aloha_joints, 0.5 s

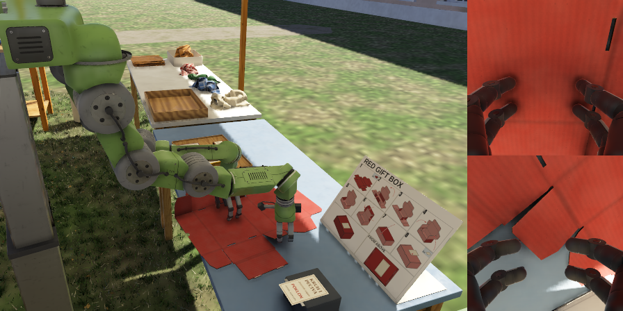R joints 3 18 37 27 32 -84 -34, 633 -193 40, 19 11 -98, 56 80 20, 47, tips 18 -33 132, 18 30 131, -18 31 131, -18 -30 130. L joints -19 18 15 56 34 -107 -37, 533 39 18, 1 0 -100, 0 100 0, 72, tips 18 44 146, 18 -44 147, -18 -44 147, -18 45 147. Torso joints 787. Base. Camera -62 -989 848, 46 77 -45, 87 -50 3
[-0.334, 0.310, 0.269, 0.969, 0.597, -1.871, -0.644, 0.57, 0.018, 0.044, 0.146, 0.018, -0.044, 0.147, -0.018, -0.044, 0.147, -0.018, 0.045, 0.147, 0.044, 0.310, 0.647, 0.466, 0.550, -1.468, -0.601, 0.38, 0.018, -0.033, 0.132, 0.018, 0.030, 0.131, -0.018, 0.031, 0.131, -0.018, -0.030, 0.130, 0.787, 0.000, 0.000, 0.000]

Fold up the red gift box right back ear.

[-0.339, 0.322, 0.250, 0.950, 0.575, -1.845, -0.653, 0.60, 0.018, 0.044, 0.146, 0.018, -0.046, 0.147, -0.018, -0.045, 0.146, -0.018, 0.044, 0.147, 0.065, 0.328, 0.627, 0.455, 0.556, -1.460, -0.622, 0.32, 0.019, -0.027, 0.130, 0.018, 0.030, 0.131, -0.018, 0.031, 0.130, -0.018, -0.030, 0.130, 0.786, 0.000, 0.000, 0.000]
